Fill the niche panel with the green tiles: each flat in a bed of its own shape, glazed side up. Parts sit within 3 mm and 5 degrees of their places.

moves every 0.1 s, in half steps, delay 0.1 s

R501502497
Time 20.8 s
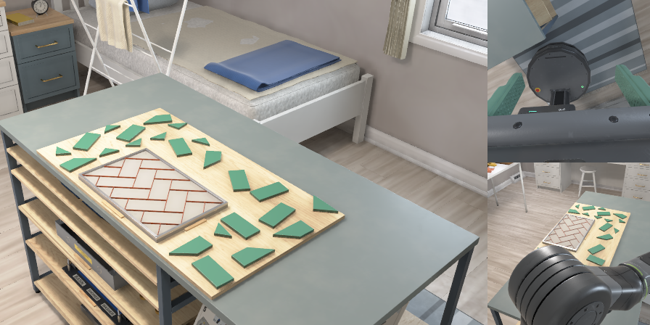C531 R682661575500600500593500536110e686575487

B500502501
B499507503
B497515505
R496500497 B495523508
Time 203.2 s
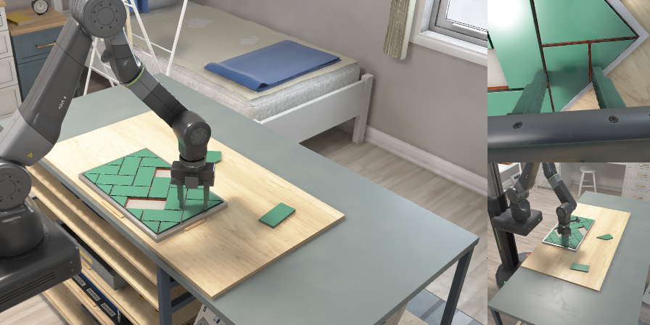C531 R473730576500600500600500496054e423593565

R530472499500510500500
R557480499500520500500
R585486499500528500500
R612492498500536500500
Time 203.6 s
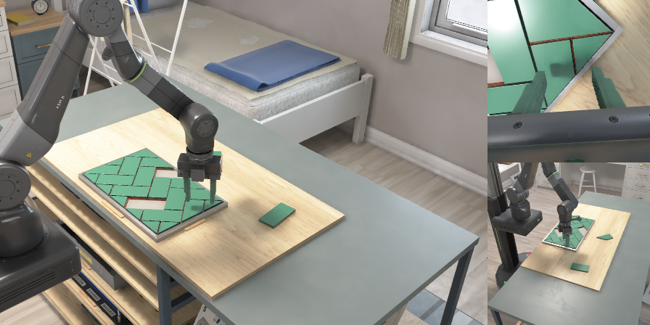C531 R482725576500600500599500486062e426595563

R626498499500542500500
R632502498500544500500
R631504499499542498500
R616508498501538497500
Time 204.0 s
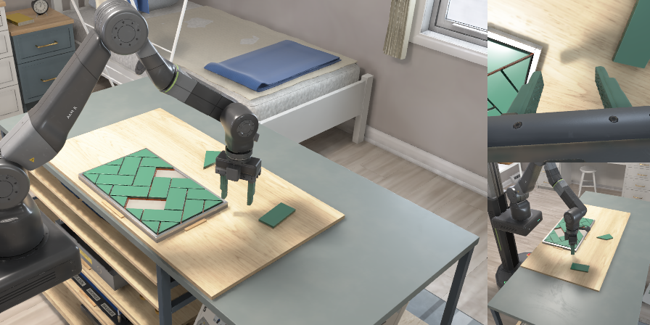C531 R510724576499600500590501457062e442608563

R598512499501532497500
R569514500500524500500
R541512499500514500500
R516504500501506497500
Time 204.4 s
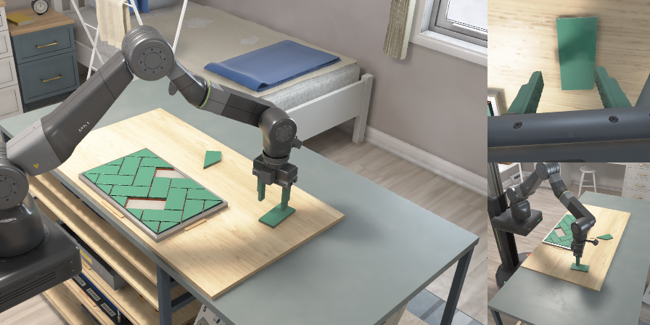C531 R529727575499600500579501439062e452620563

hold
hold
R498498501
R498502501
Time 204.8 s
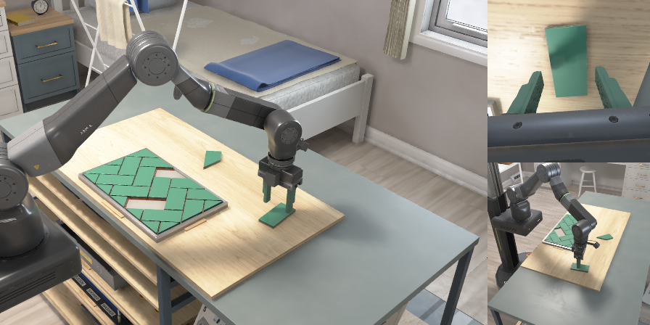C531 R530728575500600500578500437062e452620563

R498516501
R498528501
R498528501
R497522499
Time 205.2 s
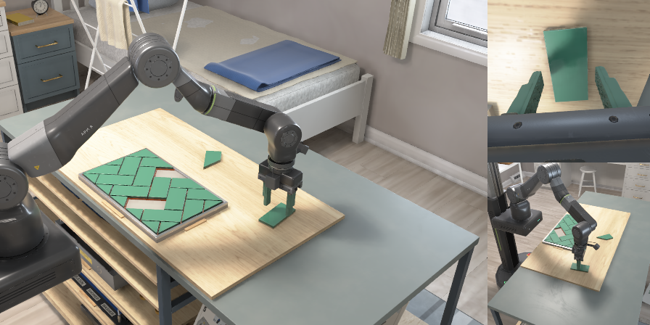C531 R530732575500600500578500438062e453623564

R497512499
R497506499
hold
R497498499500500500482
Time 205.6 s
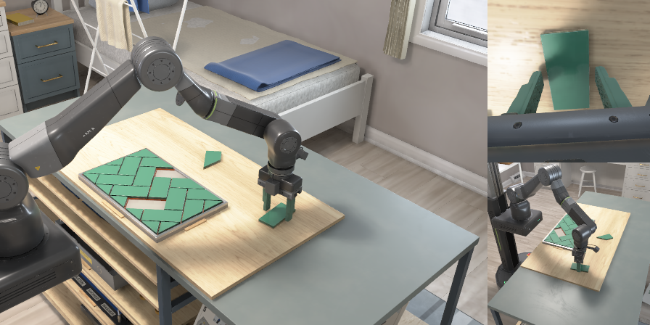C531 R530735575500600500578500438062e454624564

hold
hold
hold
hold
hold
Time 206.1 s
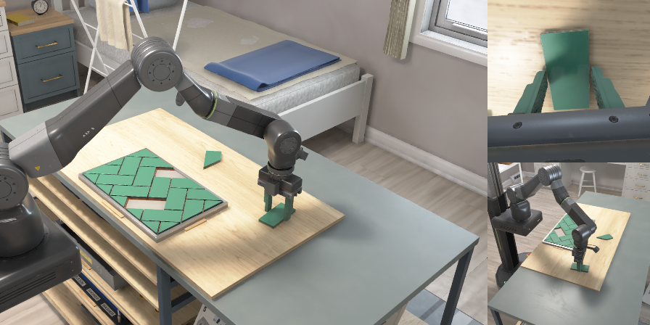C531 R530735575500600500578500438049e454624564

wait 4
R497498502
hold
hold
hold
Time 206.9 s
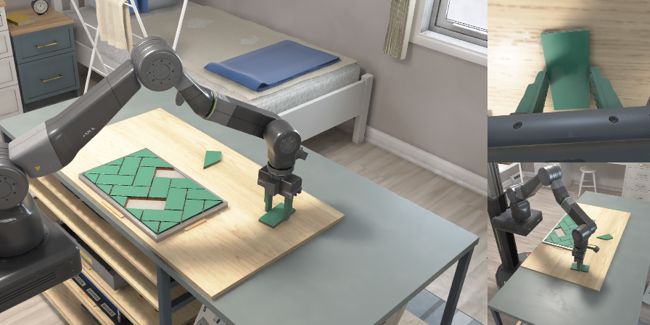C531 R530735576500600500578500437049e454624564

R497480499
R496464500
R482454501500506500500
R462458501500512500500
R429466504500520500500
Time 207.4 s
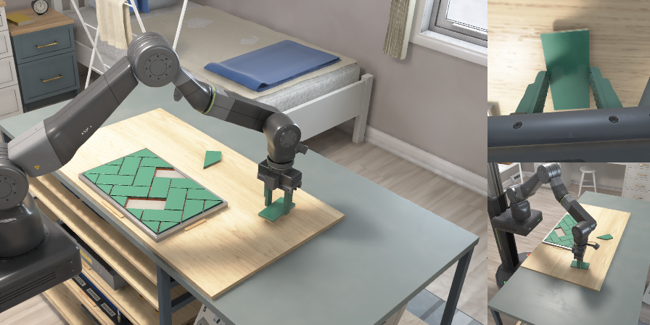C531 R529729576500600500577500436049e452620564

R399478505500528500500
R377488506500534500500
R368494507500538500500
R363498507499540503500
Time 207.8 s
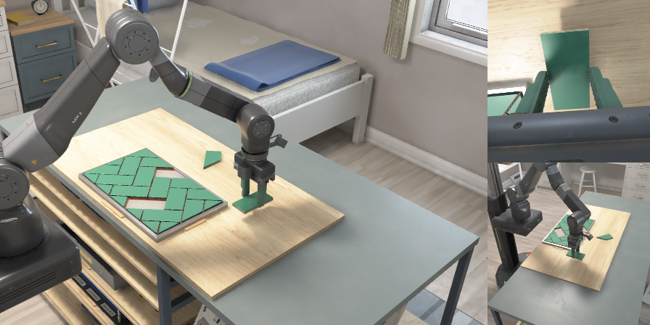C531 R510724577501600500563500423049e439606563

R362498508499542503500
R362498508500540500500
R361498506500540500500
R362500505501540502500
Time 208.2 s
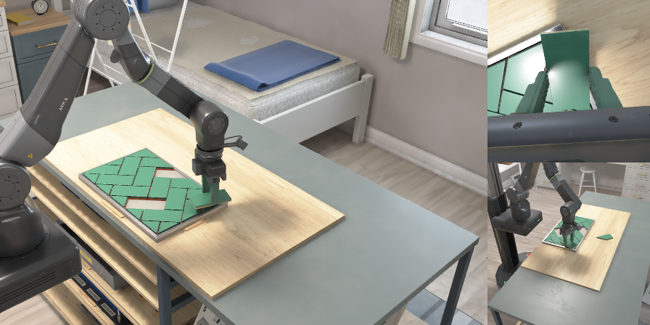C531 R477724578501600500534500406049e420591564

R365502506501540502500
R375504507501538502500
R388508507501534502500
R419508503501524502500
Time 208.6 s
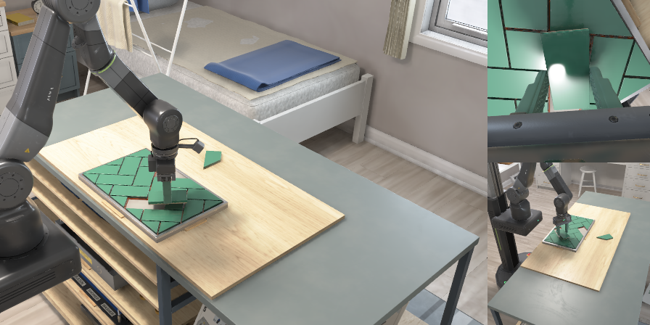C531 R450725580500600500506500400049e406585566

R450508501500514500500
R478504501
R493500500500502500500
hold
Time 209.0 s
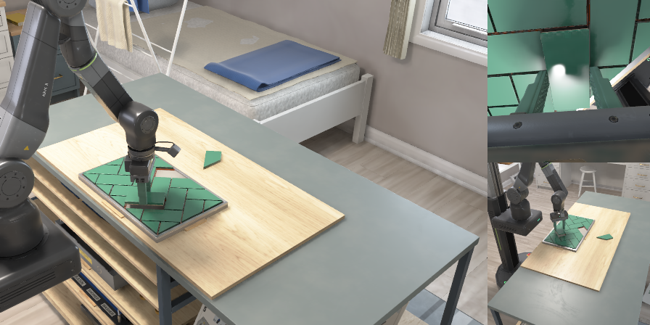C531 R440727580501600500497500400049e403584567

hold
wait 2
R500500500
hold
hold
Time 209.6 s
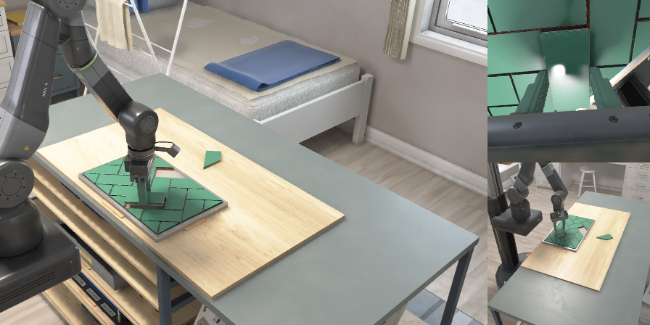C531 R440727580500600500497500400049e403584567

hold
R499508498
R499518498
R499518498
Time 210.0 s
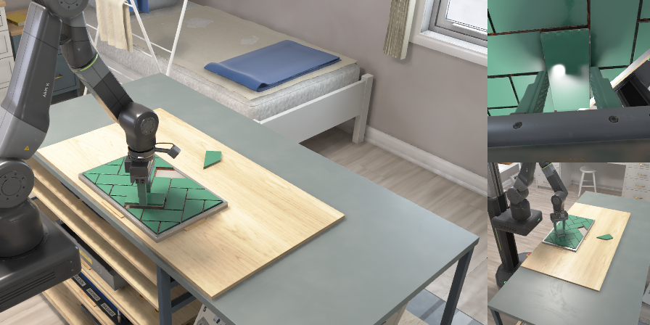C531 R440729580500600500497500400049e405586568

R500512500
hold
R499502498500500500510
R499500498500500500505
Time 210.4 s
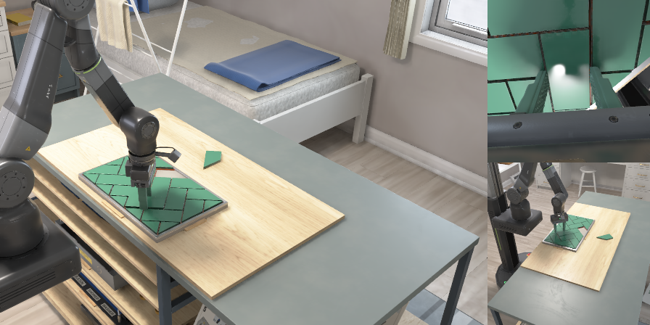C531 R440731580500600500497500400049e406587570

hold
hold
hold
hold
hold
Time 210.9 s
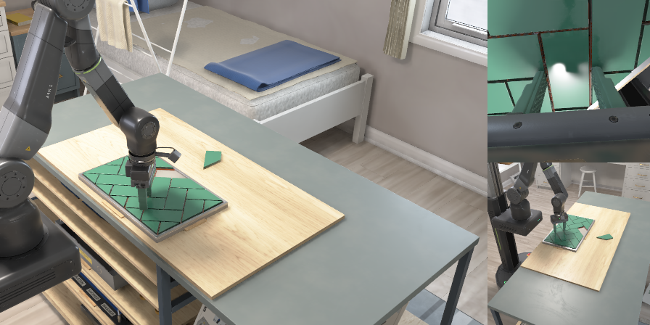C531 R441731580500600500497500400054e406587570

hold
R497488499
R498478501500500500507
R505472509500494500500
R515472522500486500500
R527478542500472500500
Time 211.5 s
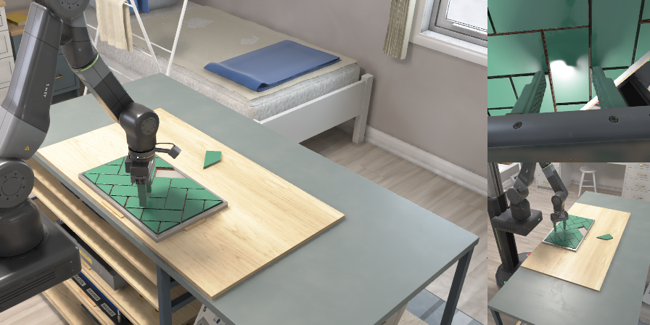C531 R441726582500600500500500400061e403584567

R538486561500458500500
R552494586500444500500
R563498602500434500500
R568500611500428500500
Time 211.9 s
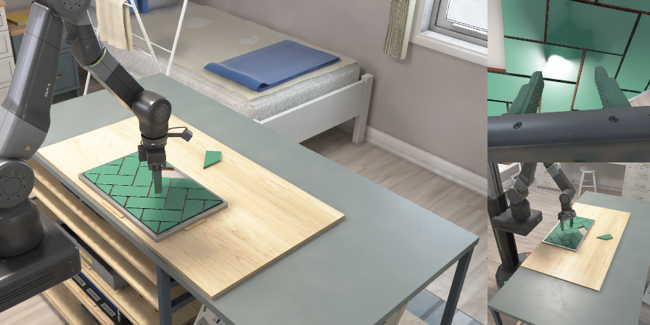C531 R451724597500600500533500406061e407589574

R572500613500426500500
R570500614500424500500
R570498614502424499500
R570500610502426499500
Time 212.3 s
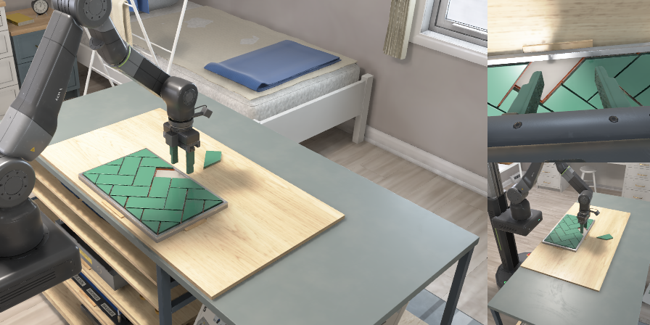C531 R466724621500600499578500437061e414600587

R567504604502430499500
R557510592502440499500
R545512574502450499500
R531512549502466499500
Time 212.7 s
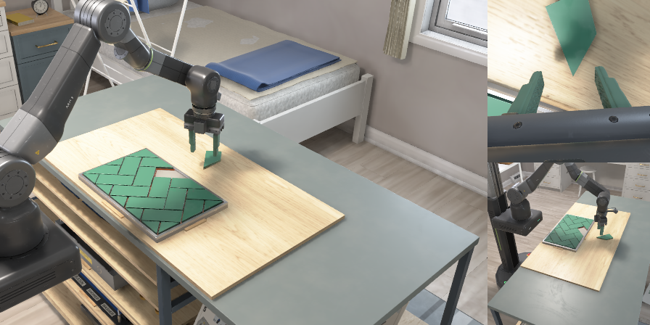C531 R478725641500600500597500476061e420610595

R519510528500480500500
R507506512
R501502502502498499500
hold
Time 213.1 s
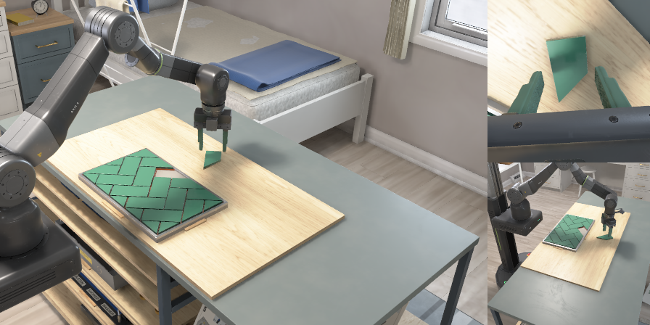C531 R483728648500600499600500494061e423617600

hold
hold
hold
R499516498500496500500
R499530498500494500500
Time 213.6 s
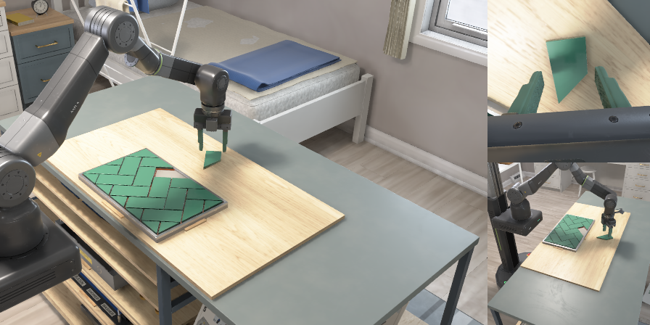C531 R483729648500600500600500495061e423618600

R499532498500494500500
R500522500
R499512498
R499506498
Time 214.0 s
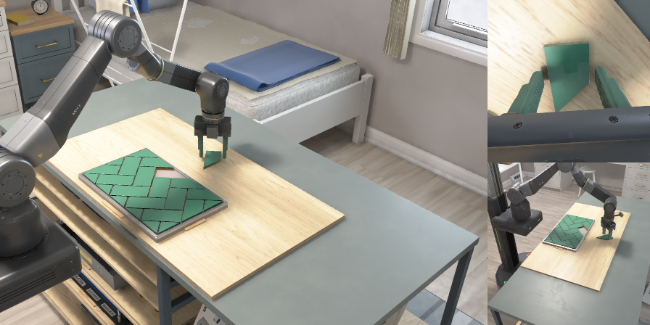C531 R483734648500600500600500498061e424621602

hold
hold
R499498498500500500483
hold
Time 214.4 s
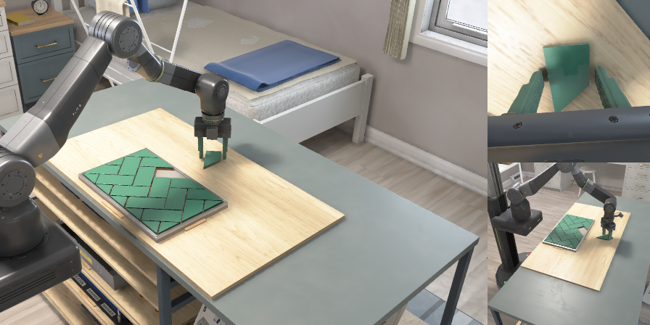C531 R483735648500600500600500498061e425621602

hold
hold
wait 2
R499482498
R499464498
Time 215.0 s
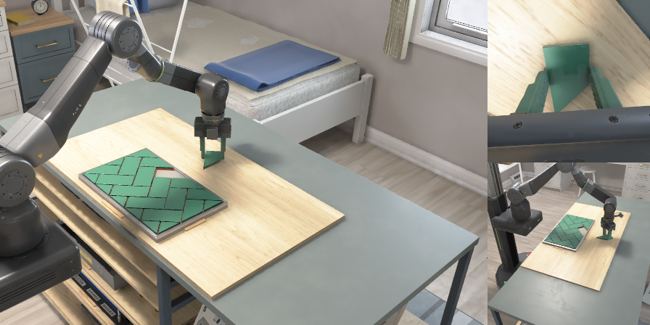C531 R483734648500600500600500498049e424620602

R494454494500494500500
R490458490500486500500
R480468481500472500500
R470480471500458500500
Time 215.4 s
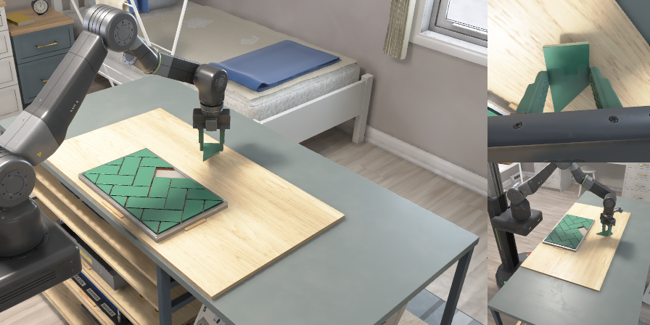C531 R481726646500600500600500509049e421614598

R457490462500444500500
R452494456500432500500
R447498452500426500500
R446498450500426500500
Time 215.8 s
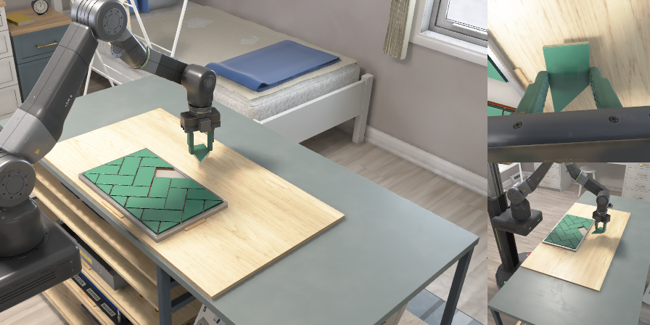C531 R473725639500600500588500547049e417608595

R446498450500426500500
R447498452498424501500
R449500451498426501500
R450502453500428500500
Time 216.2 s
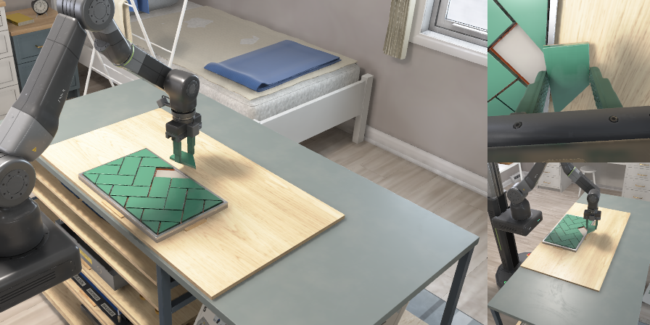C531 R461725629500600500550500587049e412600589

R455504459500438500500
R463508468500450500500
R475510477500466500500
R485506486500480500500
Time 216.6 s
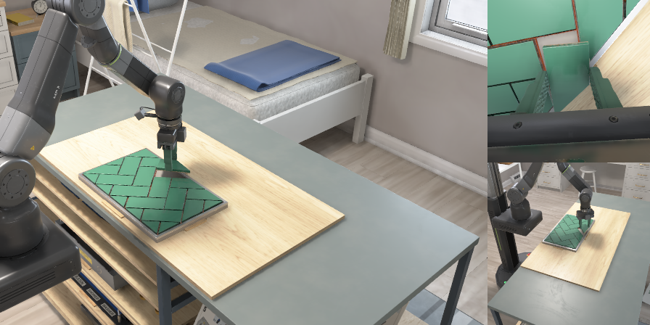C531 R452727621500600500508500600049e407595586

R493502492500490500500
hold
hold
R499508498
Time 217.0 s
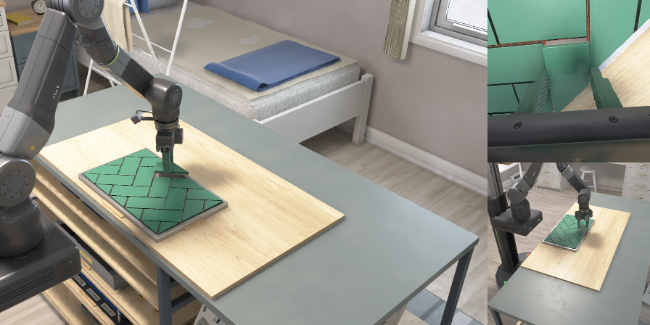C531 R452727620500600500503500600049e407595585

R499516498
R499516498
R499512498
hold
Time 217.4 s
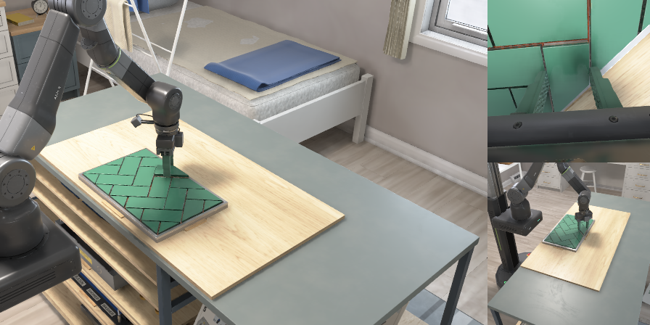C531 R452730620500600500504500600049e408597587

R499502498500500500510
R499500498500500500506
hold
hold
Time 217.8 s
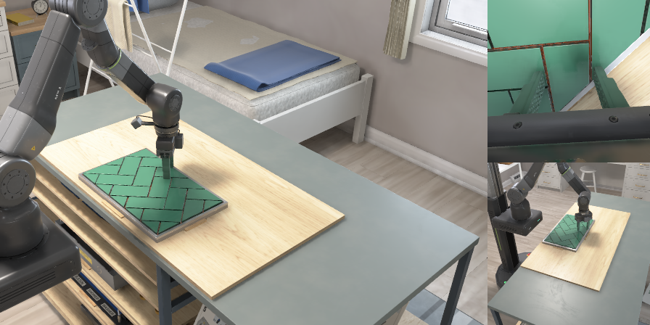C531 R452731620500600500504500600059e408597588

hold
hold
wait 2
R499480498
R499460498500502500525
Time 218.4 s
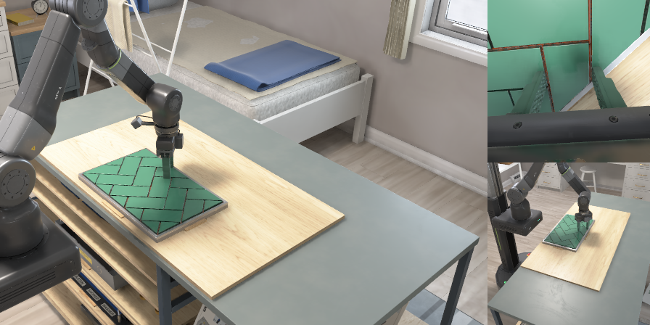C531 R452731620500600500504500600055e408596587

R492444491500506500500
R484434479500514500500
R469422462500528500500
R456414447500542500500
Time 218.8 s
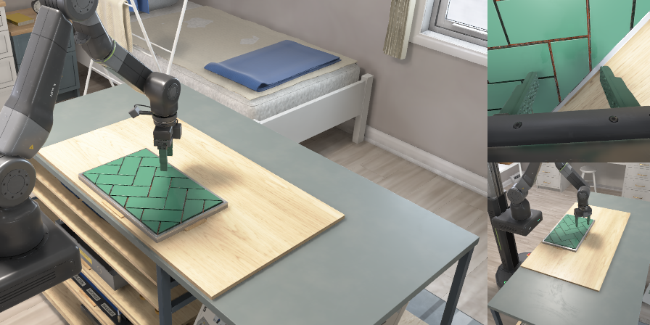C531 R450720618500600500509500600081e403591581

R444410435500552500500
R437410428500556500500
R435412424498558501500
R435416424499558503500
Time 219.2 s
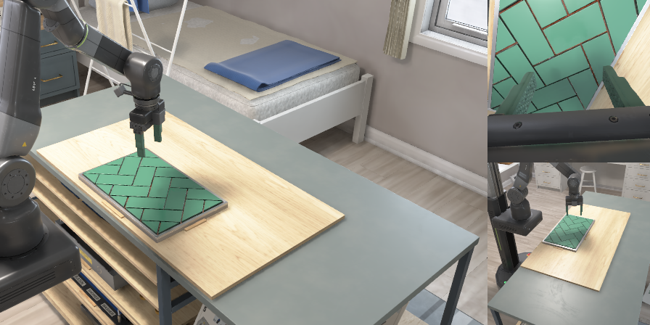C531 R438699603501600500547499588080e384576556

R441428430499554503500
R449440439500548500500
R463456456498534501500
R478470474498522501500
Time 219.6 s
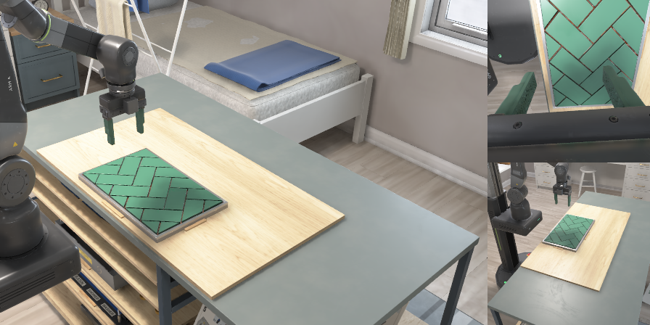C531 R427686591501600501574499567080e373572539

R490486490
R496496498
hold
hold
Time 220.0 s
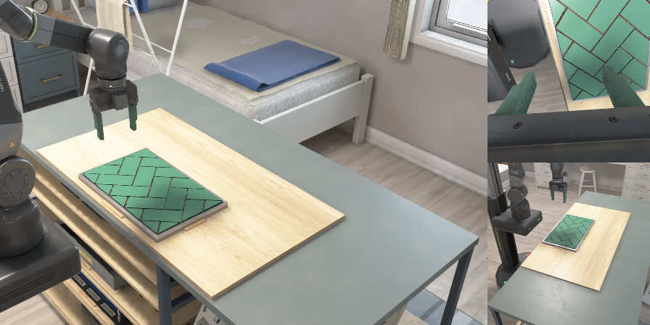C531 R424682587500600500581500559080e369572534

hold
hold
hold
hold
